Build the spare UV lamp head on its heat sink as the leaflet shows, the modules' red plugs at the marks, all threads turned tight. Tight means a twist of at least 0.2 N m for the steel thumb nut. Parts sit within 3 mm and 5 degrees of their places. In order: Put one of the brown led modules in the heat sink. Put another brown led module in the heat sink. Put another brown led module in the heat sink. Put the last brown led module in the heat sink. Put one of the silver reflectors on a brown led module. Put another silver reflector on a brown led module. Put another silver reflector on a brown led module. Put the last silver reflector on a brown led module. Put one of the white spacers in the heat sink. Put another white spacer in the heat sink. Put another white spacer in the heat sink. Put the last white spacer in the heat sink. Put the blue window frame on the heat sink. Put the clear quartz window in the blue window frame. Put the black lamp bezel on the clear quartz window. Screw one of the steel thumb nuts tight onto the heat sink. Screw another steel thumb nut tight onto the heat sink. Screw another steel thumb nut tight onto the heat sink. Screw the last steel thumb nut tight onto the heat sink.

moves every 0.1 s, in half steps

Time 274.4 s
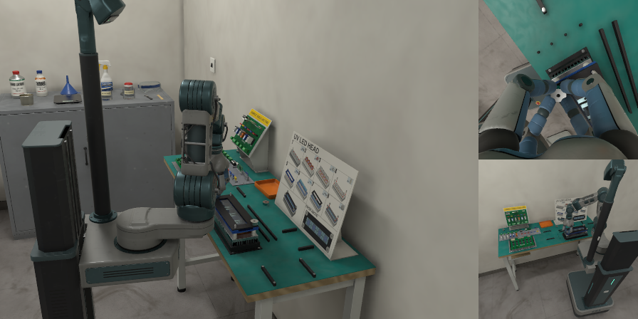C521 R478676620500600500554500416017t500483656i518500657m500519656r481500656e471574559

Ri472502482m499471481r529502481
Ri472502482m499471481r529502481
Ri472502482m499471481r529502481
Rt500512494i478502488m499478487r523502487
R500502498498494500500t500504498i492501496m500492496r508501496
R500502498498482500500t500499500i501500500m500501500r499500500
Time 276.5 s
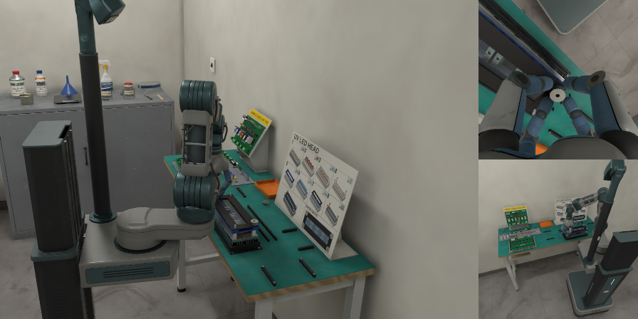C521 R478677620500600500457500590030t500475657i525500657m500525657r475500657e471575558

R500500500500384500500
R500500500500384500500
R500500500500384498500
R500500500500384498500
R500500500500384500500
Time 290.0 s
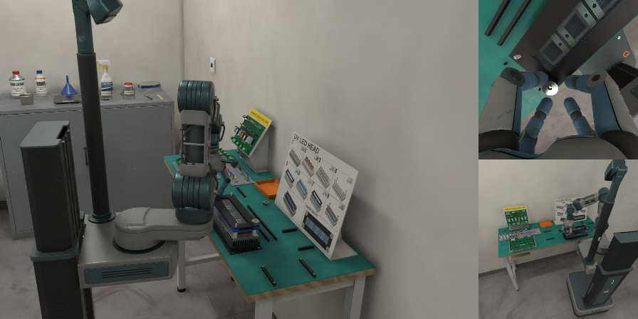C521 R475676618500600499409499458046t500462659i525500658m500527657r473500657e471575558

R521508509504380498500t500508498i495500498m500497499r503500499
R517514524502400502500t500518495i494500497m500490496r509500496
R505512511494444503500t500517494i486500493m500482492r517500492
Rt500512495i485500492m500482492r517500492
Rt500496503i509500503m500507503r492500504
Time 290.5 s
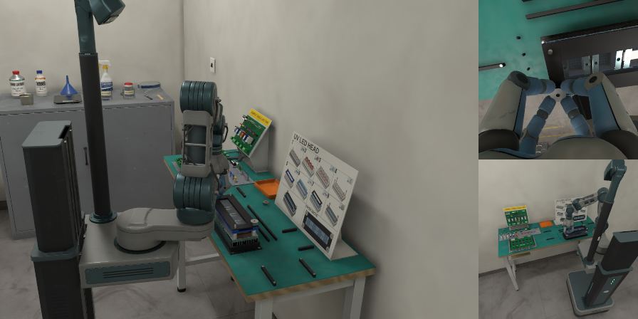C521 R478677620500600500445500417020t500480654i519500654m500519655r481500654e471575559

Rt500492505i511500504m500511504r490500505
Rt500495502i503500501m500502501r496500502
R500500498500502500500t500508496i484500493m500484493r514500493
R500500500500506500500t500518491i471500485m500471485r528500485
R500500500500518500500t500501502i499500502m500499502r501500502
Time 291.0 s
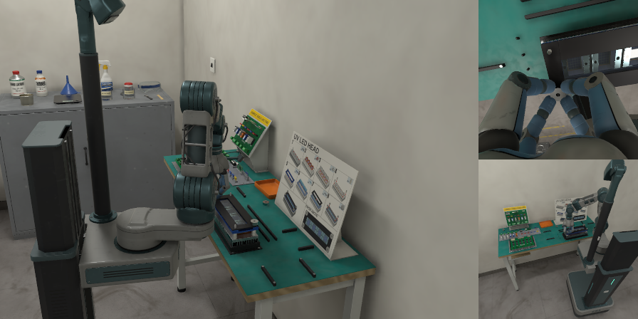C521 R478677620500600500442499418018t500481654i519500655m500518655r481500654e471575558

R500500502502536500500t500497502i499500500m500499500r501500501
R500500502500568500500t500505497i487500493m500487493r512500494
R500502500500598500500t500514491i476500485m500475484r524500485
R500500502500612500500t500514492i475500484m500475484r525500484
R502498500500614500500
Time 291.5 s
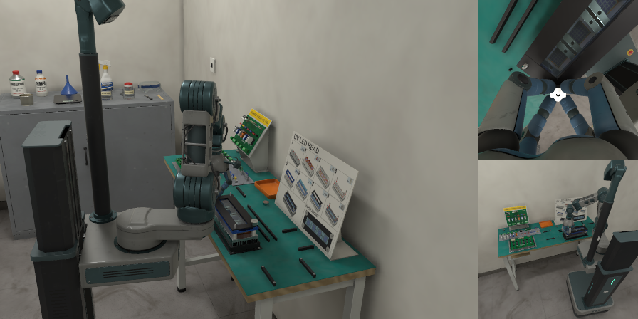C521 R478677620500600500402500480018t500481654i519500655m500518655r482500655e471575558

R502498500500614500500t500512494r523500486
R502498500500614500500i476500486
R502498500500614500500
R500498500500614500500
R500498500500614500500e503506496
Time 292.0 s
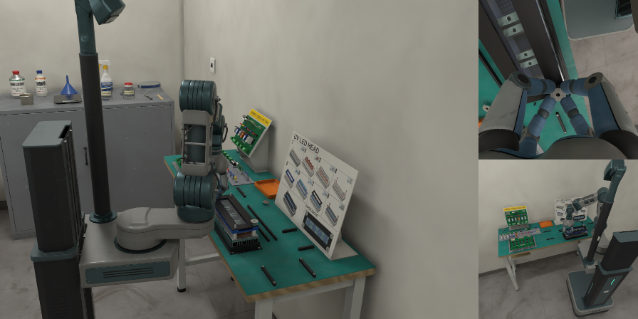C521 R478677620500600500433500575018t500481654i518500655m500518655r482500655e471574559

R500498500500614500500
R500498500500614500500
R500498500500614502500
R500498500502614502500
R500498500500614500500
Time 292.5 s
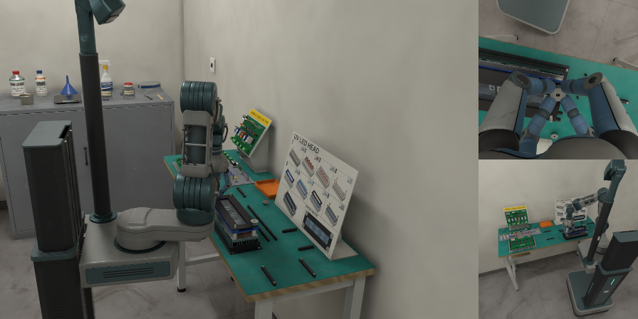C521 R478677620500600500531500595018t500481654i518500655m500518655r482500655e471575558

R500498500500614500500
R500498500500614500500
R500498500500614502500
R500498500500614502500
R500498500500612500500
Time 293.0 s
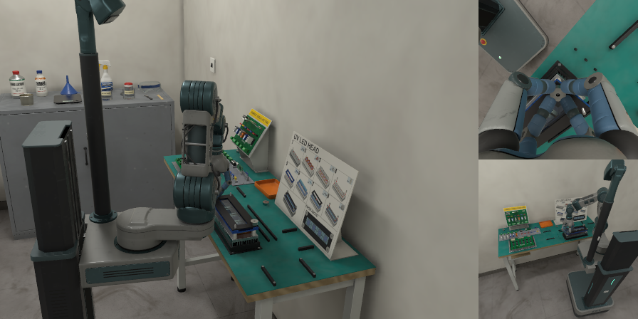C521 R478677620500600500598500521018t500481654i518500655m500518655r482500655e471575559

R500498500500614500500
R500498500500614500500
R500498500502614500500
R498498500500614500500
R500498502500606500500
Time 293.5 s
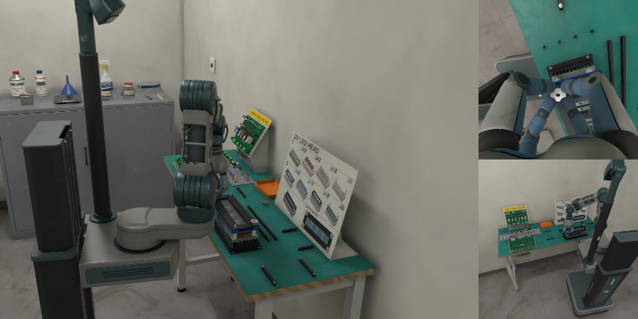C521 R478677620500600500568500427018t500481654i518500655m500518655r482500655e471574559

R500498502500568500500
hold
hold
hold
R500496502500494500500t500506497i487500493m500487493r513500493
